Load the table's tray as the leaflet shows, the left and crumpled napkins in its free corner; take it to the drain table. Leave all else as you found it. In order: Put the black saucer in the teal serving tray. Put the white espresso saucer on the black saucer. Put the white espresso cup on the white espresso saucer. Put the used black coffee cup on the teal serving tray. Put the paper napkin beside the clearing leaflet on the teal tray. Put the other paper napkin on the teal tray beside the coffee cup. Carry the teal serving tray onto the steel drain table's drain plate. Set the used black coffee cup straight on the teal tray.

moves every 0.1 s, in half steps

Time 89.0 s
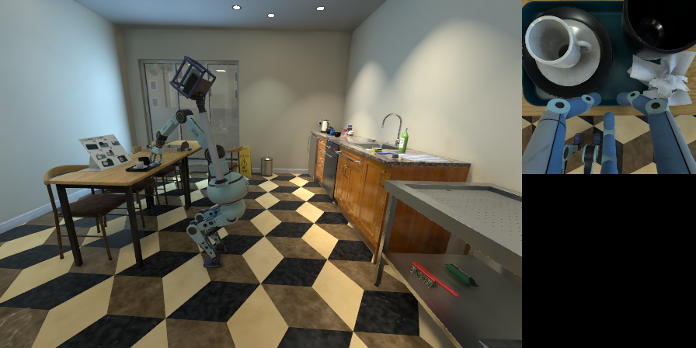C515 R264607724462593501548519586028t500478646i519511646m481511646e354506687

hold
R500514497
R500526494
R499530496
R499528498
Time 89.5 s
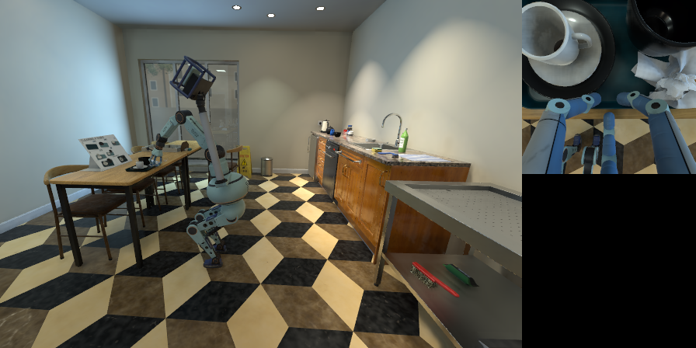C515 R264612723462593501548519586028t500478646i519511646m481511646e352507687

R507522499
R516514500
R524506500
R531502499
R544502499
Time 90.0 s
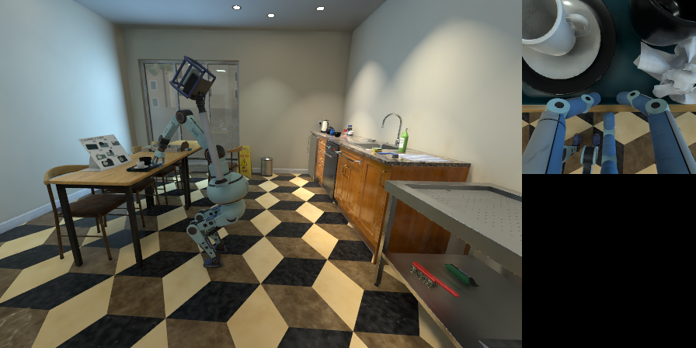C515 R269615723462593501548519586029t500477646i520510646m481511646e353506687

R554502498i498500500m501500500
R557502498t500505499i493497498m506497498
R557502498t500509497i488495495m510494495
R554502498t500510496i487494494m512493495
R547502499t500506498i493497497m505497498
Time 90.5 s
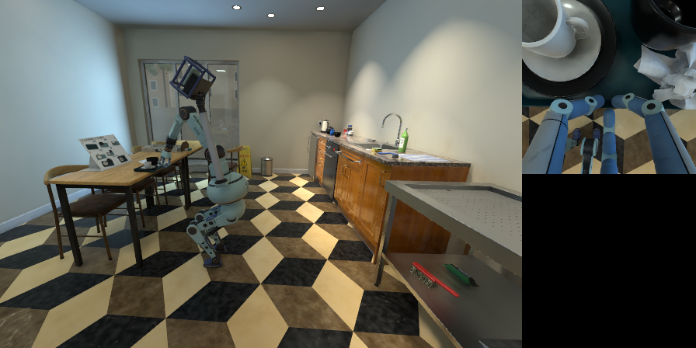C515 R284615723462592501548519586010t500485644i511505643m491506642e361500685

R537502500t500502500i498500500m500500501
R527498501t500498502i502502502m496502503
R510494505
R497490508498500501500
R495492507501500510500t500498500i503503501m496502501
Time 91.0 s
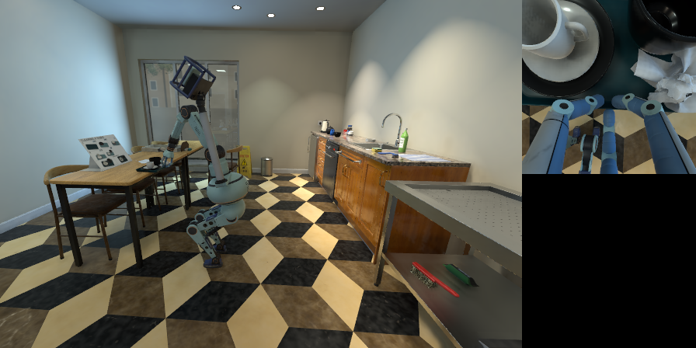C515 R287614724461592500548520586014t500483646i512507644m487507645e363497685

R501496504501500520500t500495501i506504502m494504502
R505500506501500528500t500485501i516509502m485509502
R508504506499500533500t500485501m486508501
R508506506499500535500t500489500
R505504506500500537500i505503500
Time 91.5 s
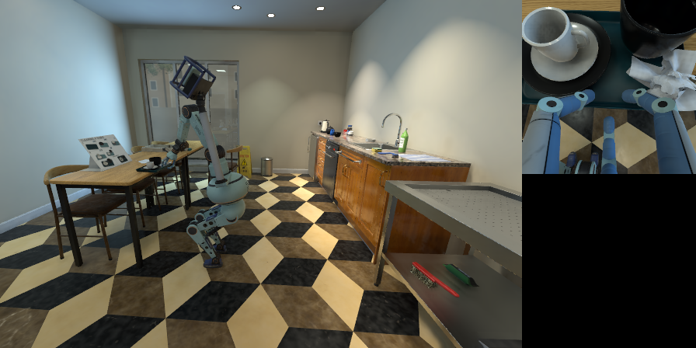C515 R289614725437578500541532585048t500467647i527515647m472516646e366496686

R505504506503500537500
R505504506503500537500
R505504506501500538500
R504504507501500538500
R504504505500500537500
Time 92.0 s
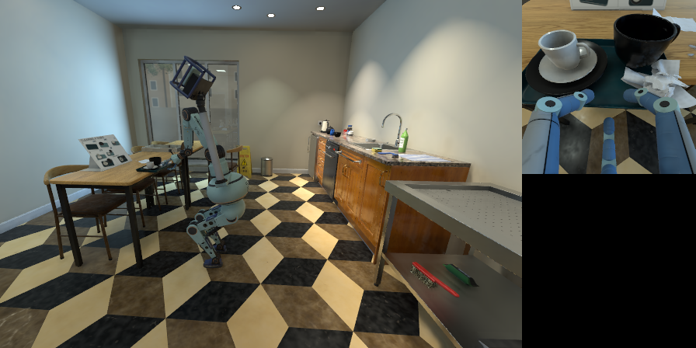C515 R290615727415552502528543586050t500467646i529516646m471517646e362501694

R504506505500500537500
R504506505500500537500
R504506505501500538500
R504506505501498538500
R503508503500498537500
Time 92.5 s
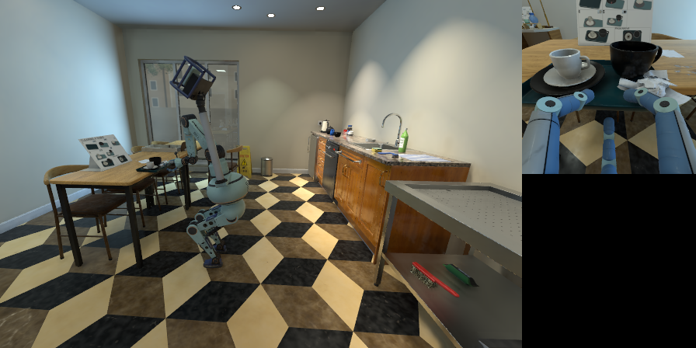C515 R291615729402521502513548587050t500467646i529516646m471517646e355515707

R503506503500500534500
R503506503499500530500
R503504500498498523500
R502504499500498516500
hold
